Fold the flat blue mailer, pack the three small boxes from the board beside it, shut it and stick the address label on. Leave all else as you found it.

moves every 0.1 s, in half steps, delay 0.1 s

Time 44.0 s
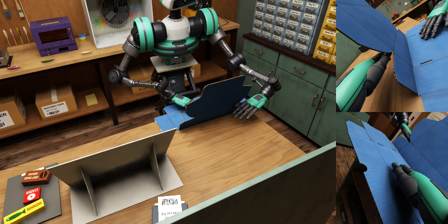C535 R518702532524596487586473457030t555604574i527643597m504654601r482645598l460625583e412666589 L594692505471595489577529557029t555396575i526357597m505347602r482355597l460376584e600657599

Ri500498503 L583514540503508472500t499500500
L578516547509512478500t501500500
Ri499498502r501498502 L550510532509508489500t501500500
Ri499495504 L520504512t501500500
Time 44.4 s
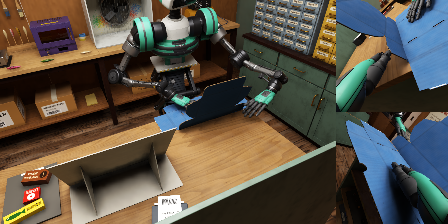C535 R518702532524596487586473457030t555604574i527644597m504654601r482644598l460625583e412666589 L612695514488599493584514552029t555396574i526357597m505347602r482355597l460376584e607654602

Ri499496504
Ri500498502m501473522 L500500497501500499500t501500500
hold
L501504496501504499500
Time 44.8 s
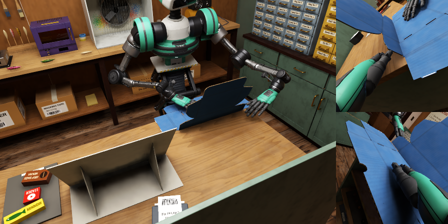C535 R518702532524596487586473457030t555604574i527643597m504654601r482644598l460625583e412666589 L613695515489599494585513552030t556396574i526357597m505347602r482355597l460376584e607653602

L506516489501516496500t499500500
L509526486503526494500t498499500
L504512507503522494500
L495492535t499500500
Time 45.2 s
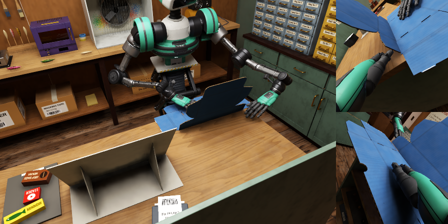C535 R518702532524596487586473457030t555604574i527644596m504654601r483645597l460625583e412666589 L614698514491600496591509541030t557397574i526357597m505347602r482355597l460376584e606650596

Rm500472522 L488482554
L483480555501498499500t499500500
L474480550503494497500
Ri499498503m501471522 L461478546503492497500i501500500
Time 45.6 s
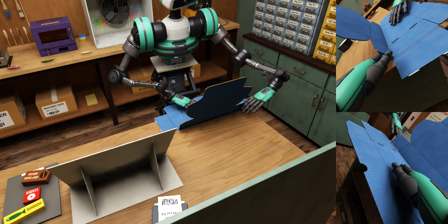C535 R518702532524596487586473457030t555604574i527643597m504654601r482645597l460625583e412666589 L611694524494600497591507540030t556396574i526357597m505347602r482355597l460376584e609656610

L450476546504486496500
L445476547506478492500i502499499
Ri500499501m501472522 L441478546506470492500t501500500
L441482543507466493500
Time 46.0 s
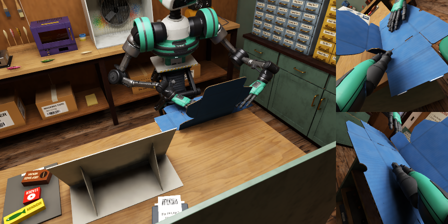C535 R518702532524596487586473457030t555604574i527644597m504654601r482645598l460625583e412666589 L602689533498600499587502550029t555396574i525357598m505347602r482355597l460376584e609660621

L443488539506464494500i502499498
Ri500498502 L446492533504462496500
L446494527506462497500m500499499
Ri500497502m501473522 L447494520506462497500i499500500
